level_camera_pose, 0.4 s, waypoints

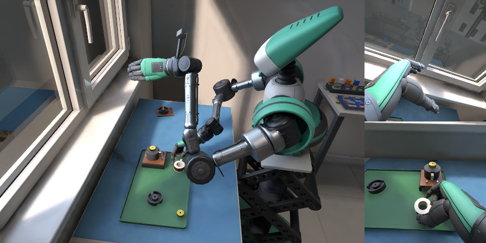R 24 806 811, -21 82 -54, -93 0 36, 28, tips 15 16 124, 15 76 126, 6 43 74, -10 41 66, -22 39 59. L -115 407 909, -28 50 82, 96 9 28, 96, tips 15 12 123, 21 -106 124, 4 -106 125, -13 -107 122, -28 -104 102. Base. Camera 835, 3 58 81, 100 -4 0
R506702453479582446407500536028t500500500i500500500m500500500r500500500l500500500 L471602477472550582596509528096t500500500i500500500m500500500r500500500l500500500 B500500500

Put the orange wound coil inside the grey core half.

R506702453479582446407500536011t501515498i502484497m500500497r500500497l501500497
